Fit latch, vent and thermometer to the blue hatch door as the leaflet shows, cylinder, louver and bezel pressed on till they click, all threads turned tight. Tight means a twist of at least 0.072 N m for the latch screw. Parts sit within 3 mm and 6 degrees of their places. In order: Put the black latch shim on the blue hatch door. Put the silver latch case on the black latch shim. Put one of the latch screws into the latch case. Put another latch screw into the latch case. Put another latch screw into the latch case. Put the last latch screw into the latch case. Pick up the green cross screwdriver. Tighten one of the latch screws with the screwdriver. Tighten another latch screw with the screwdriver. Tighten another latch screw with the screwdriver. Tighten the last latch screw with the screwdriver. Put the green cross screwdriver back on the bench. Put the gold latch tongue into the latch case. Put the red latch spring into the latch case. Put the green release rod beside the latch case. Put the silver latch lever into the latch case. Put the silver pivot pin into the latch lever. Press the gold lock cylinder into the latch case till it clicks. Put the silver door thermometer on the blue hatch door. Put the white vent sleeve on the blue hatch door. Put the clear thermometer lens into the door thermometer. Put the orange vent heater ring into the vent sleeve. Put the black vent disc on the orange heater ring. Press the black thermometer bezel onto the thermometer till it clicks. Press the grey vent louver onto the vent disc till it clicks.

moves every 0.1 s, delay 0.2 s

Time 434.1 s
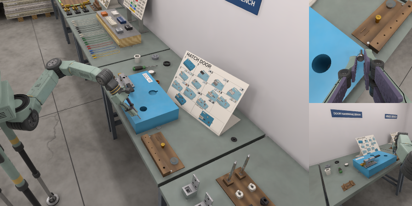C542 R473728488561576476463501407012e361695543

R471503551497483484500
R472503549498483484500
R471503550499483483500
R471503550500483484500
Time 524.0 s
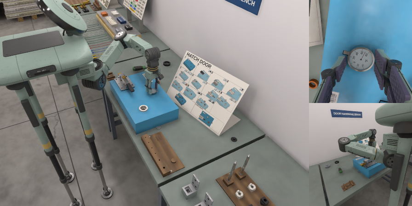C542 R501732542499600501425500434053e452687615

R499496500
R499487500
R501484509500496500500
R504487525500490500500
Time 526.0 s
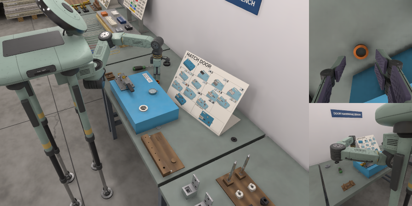C542 R509747598500600500494500400053e423692625

hold
R500500500
hold
R500503500
R501510499
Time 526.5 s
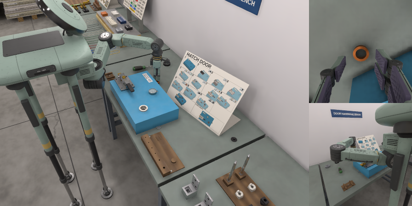C542 R509748598500600500494500400053e423693625

R501515499
R501515499
R500512500
R500510500
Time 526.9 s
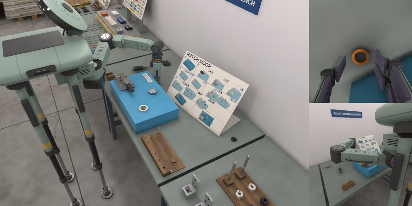C542 R509753597500600500494500400053e423695625

R500506500
R500502500
hold
R500500500500501499474
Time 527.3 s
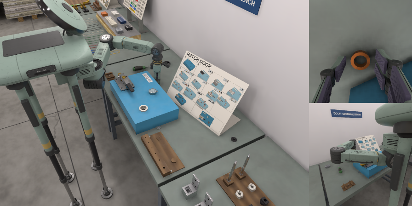C542 R509756597500600500494500400053e423696626

hold
R500500500500500500500
hold
hold
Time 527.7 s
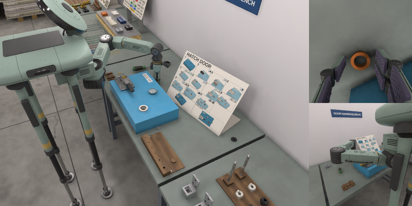C542 R509756597501600500493500400053e423697626

hold
hold
hold
hold
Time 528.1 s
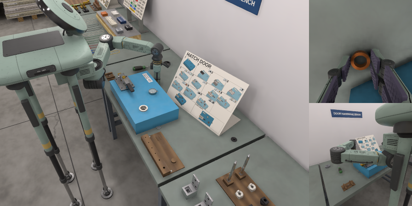C542 R509756597500600500493500400033e423697626

hold
R500495500500500500493
R500487500500500500504
R500483500
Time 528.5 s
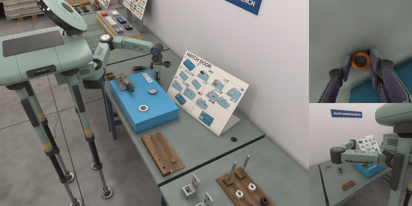C542 R509755597501600500493500400033e423696626

R500484500
R500489500
R499496500
R500499500
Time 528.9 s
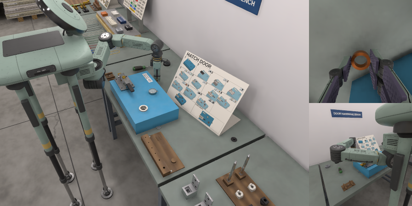C542 R509749597501600500493500400033e423693625

hold
hold
R500491500
R500480500
R499466497
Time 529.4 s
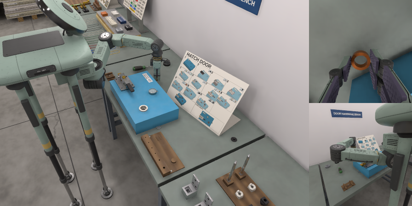C542 R509747597500600500493500400033e423692625

R497456491500501500500
R495455479500506500500
R493461466500513501500
R490476455500520501500
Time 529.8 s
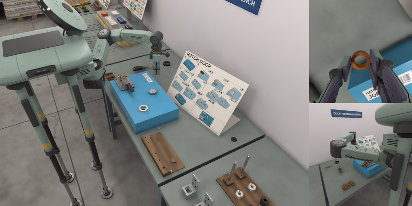C542 R508732595501600500492500400033e423686623

R488490448500523501500e515499498
R488499445499524500500e519503498
R488503443499524501500
R488505444499523501500
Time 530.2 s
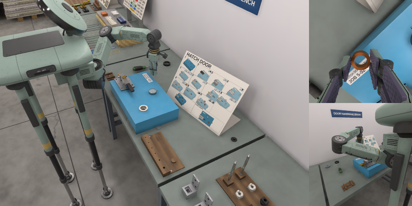C542 R504723574501600501462501407033e427681621

R488505444499522500500
R487505444499523500500
R487505443499523501500
R488505445499522501500
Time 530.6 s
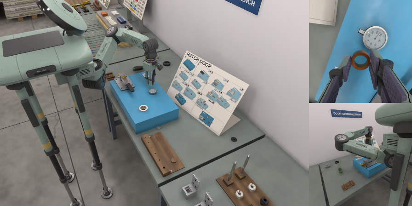C542 R497725547501600500430501429033e442679617

R488506444499523500500
R488505444499522500500
R488505446500522500500
R490504455500518500500
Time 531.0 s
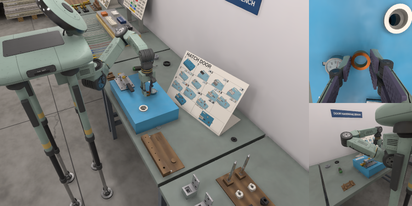C542 R492727525500600500412500453033e456677610

R492503465499514500500
R495502476499510500500e521506484
R497501485499506500500e517511489
R499501493499503500500
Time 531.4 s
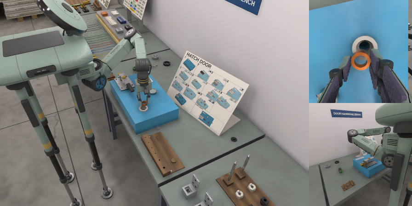C542 R488728506500600501402500478033e474675595

hold
hold
R500500500
hold
R499502499
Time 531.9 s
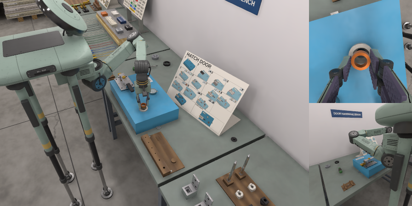C542 R487729504500600500402500481033e476677594

R499504499
R500505499
R500505500
R500505500
R500505500
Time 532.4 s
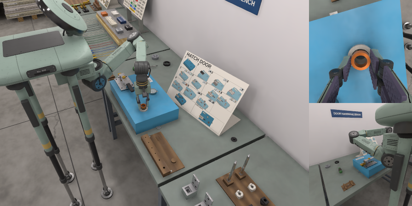C542 R487730504500600500402500480033e476677594

R500505500
R500505500
R500504500
R500505500
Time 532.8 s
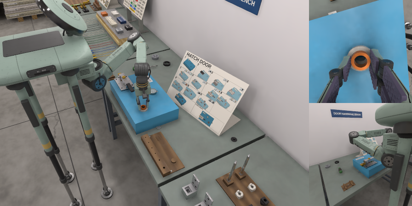C542 R487733504500600500402500480033e476678594

R500505500
R500500500
hold
hold
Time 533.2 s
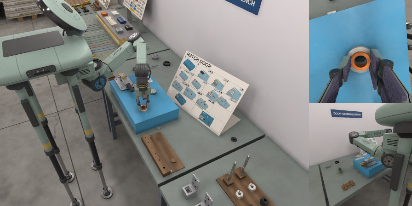C542 R487733504500600500402500481033e477679594

hold
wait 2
R500500500500500501511
hold
hold
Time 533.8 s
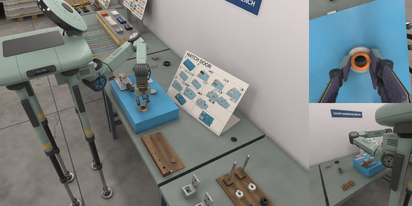C542 R487733504500600500402500480034e477679594

hold
R500496500
R500490500
R500484500
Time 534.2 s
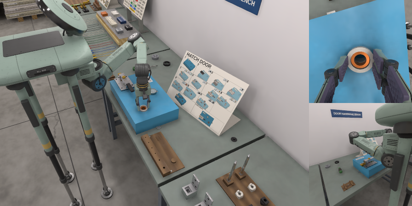C542 R487733504499600500402499481044e477678594

R500479500500500499500
R500480500500500499482
R500485500
R500492500
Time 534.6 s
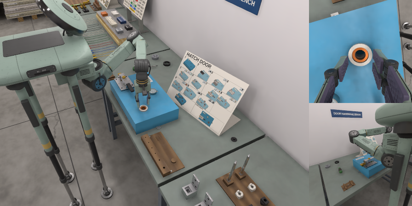C542 R487725504501600500402500481044e475675593

R501497500
hold
R500500500
hold
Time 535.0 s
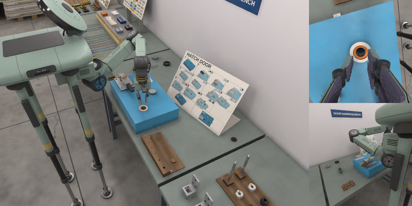C542 R487722504500600500402500481026e475674593

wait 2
B502498500
B507492500
B515483500
B522475500
B528469500
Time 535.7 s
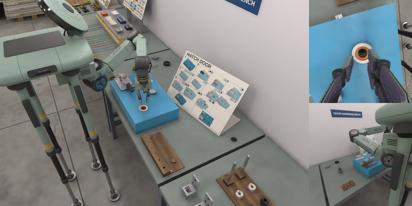C542 R491722503501600500402501481026e479674591

B531465500
B532464500
B530466500
B526470500
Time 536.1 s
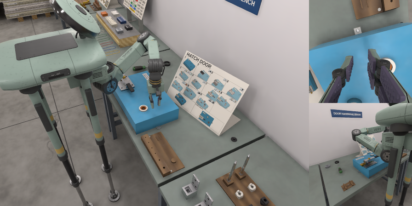C542 R510723495500600500402500481026e497674584

B520477500
B513486500
B506494500
hold
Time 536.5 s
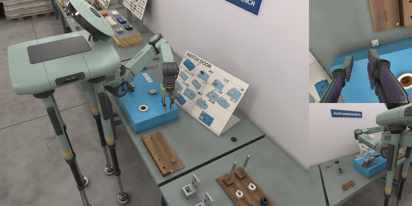C542 R523723490500600500402500481026e509674579

hold
hold
hold
R509501498500496500500
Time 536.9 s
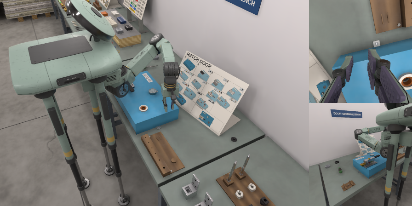C542 R523722490500600500402500481026e511674578

R520502494500491500500
R535504490500486500500e515505486
R547505487500481500500e523513481
R554506486500478500500e522508477
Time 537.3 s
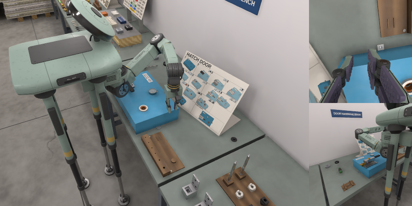C542 R532723487500600500405500468026e514675575

R555506485500477499500
R556506484500476499500
R557506484500476499500
R557506484500476499500
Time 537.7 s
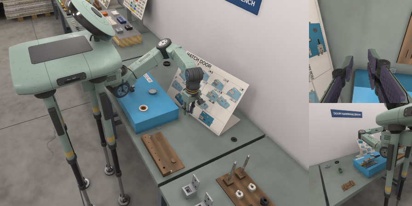C542 R556726480499600500422499438026e523676564

R558506484500476498500
R556506484500477498500
R556506485500477499500
R556507485500477499500
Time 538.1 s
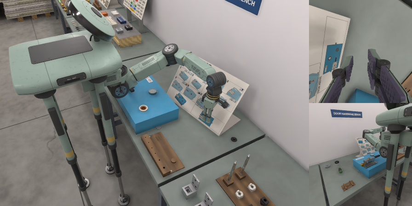C542 R581729473499600500449500414026e531678547

R557508484500476498500
R552515485500476498500
R544524487500479498500
R531530492500487498500
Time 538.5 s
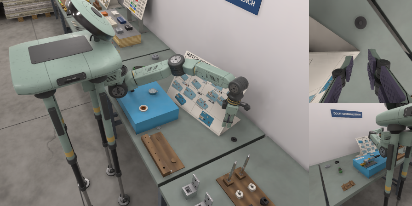C542 R604733467498600500482500402026e537684524

R517531495500495498500
R507524498
R502516499
R501508500
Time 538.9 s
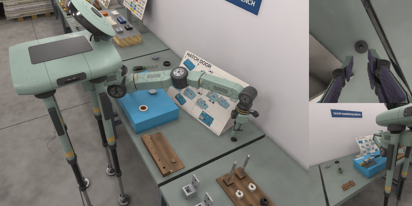C542 R613745464499600500494500400026e539692514

R500503500
R500500500
hold
R500501500
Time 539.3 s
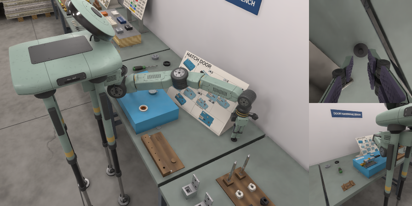C542 R613747464500600500493500400026e539693515

R500507500
R500514500
R500517499
R500516499
R499513500
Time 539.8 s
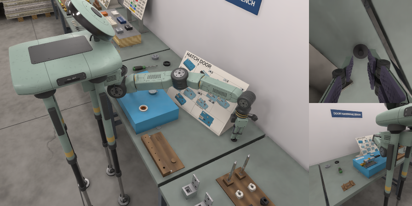C542 R613751464500600500493500400026e539695516

R499509500
R500504500
hold
R500500500500500500482
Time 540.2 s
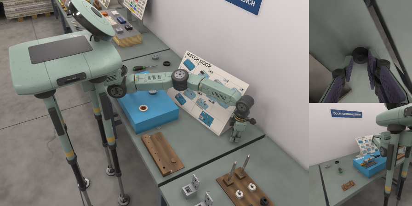C542 R613756464500600500493500400026e540697517

hold
hold
hold
hold
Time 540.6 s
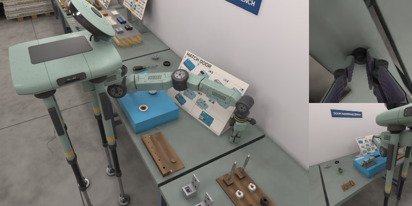C542 R613756464500600500493500400014e540697517

hold
hold
R500500500500500500496
R500498500500500500504
R500491500
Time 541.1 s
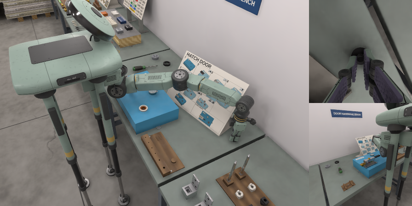C542 R613756464500600500493500400011e540697517

R500484500
R500482500
R500486500
R500493500
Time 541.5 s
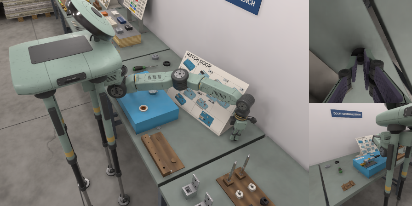C542 R613752464500600500493500400011e539695516

hold
hold
R499490500
R495480501500501500500
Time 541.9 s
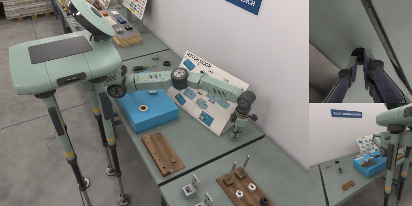C542 R613749464500600500493500400011e539694515

R481473504500506500500
R466473508500511500500e493473542
R454478512500515500500
R446486513500517502500
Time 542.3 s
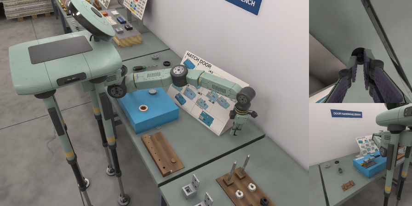C542 R607740465501600500487500401011e537685526

R443490513500518502500
R443491513500518502500e486494544
R443490513500518502500e488503540
R443491514500518502500
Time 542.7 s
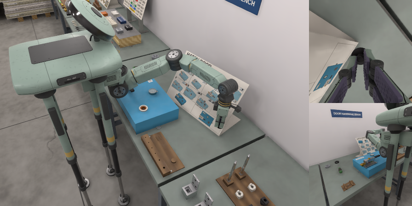C542 R584734471502600500462501407011e531678547

R444491513500518501500
R442490513500518501500
R443490513500518502500
R444490513500518502500
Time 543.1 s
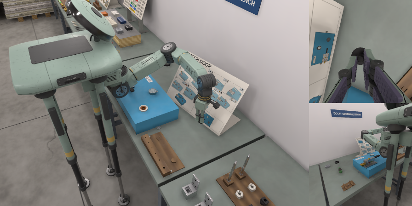C542 R559729477502600500438501421011e524677563

R443490513500518501500
R445491513501517501500
R453493511501515502500e491503514
R463494508500512502500e495506510
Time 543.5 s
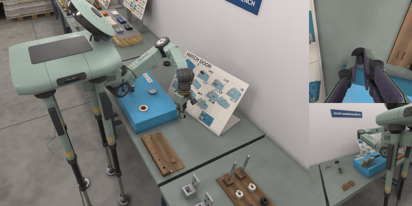C542 R534725483502600499420501440011e516675573

R474496506500508502500
R484497504500505501500
R492499501
R498500500
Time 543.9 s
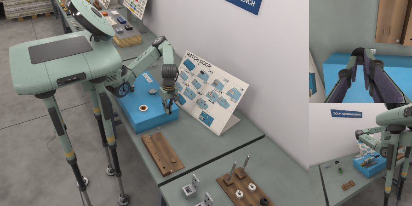C542 R521723486501600499412501453011e515676576

hold
hold
B498502500
B494508500
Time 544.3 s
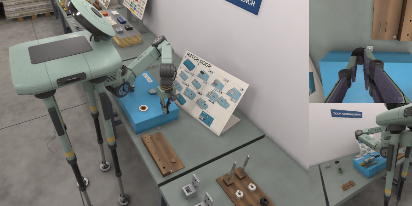C542 R519723487501600499411500455011e514677576

B489517500
B483525499
B479531499
B477534499
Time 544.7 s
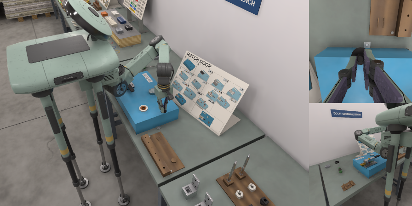C542 R512723491500600499411500455011e507677580

B476536499
B476535499
B478532499
B482526499
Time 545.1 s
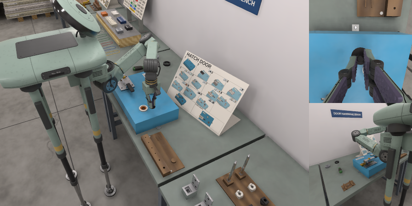C542 R495723499501600499411500455011e491677589

B487518499
B493510500
hold
hold
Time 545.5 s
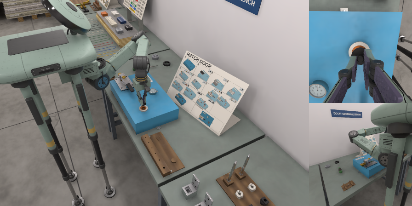C542 R486722504501600499411501455011e482677594

hold
hold
hold
hold
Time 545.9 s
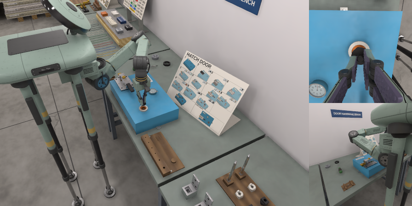C542 R486723504501600499411500455011e482677594

R500507502
R500514504
R501515504500499500500
R500512502
R500507500500500500500
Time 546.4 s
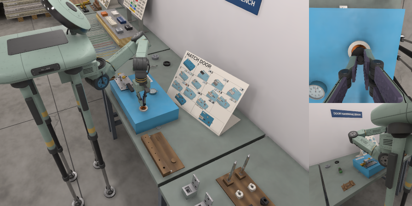C542 R486726505501600499411500455011e482679595

hold
hold
hold
R500501500
R500503501500501500500
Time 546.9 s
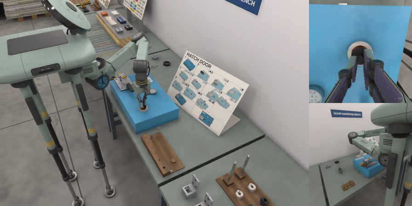C542 R486729506501600499411500455011e482679596

R500505501
R500506501
R500505500
R500505500
